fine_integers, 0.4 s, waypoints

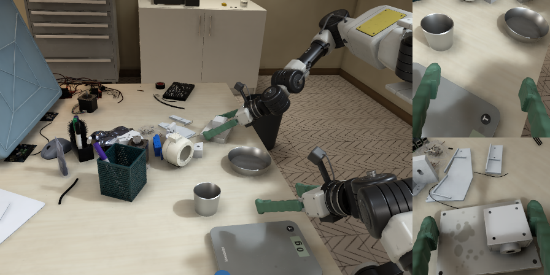R 562 -617 26, 70 -41 -58, -50 -87 1, 124. L 504 -121 104, 31 -75 -59, -93 -38 -1, 111. Camera 818 471 623, -18 -85 -50, -98 18 6
56232,-61658,2629,25151,-6664,12850,12400,50408,-12060,10412,20110,-13540,10304,11073

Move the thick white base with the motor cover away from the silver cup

55068,-60973,7029,25194,-6696,12887,12400,50374,-12077,10423,20106,-13519,10319,11072
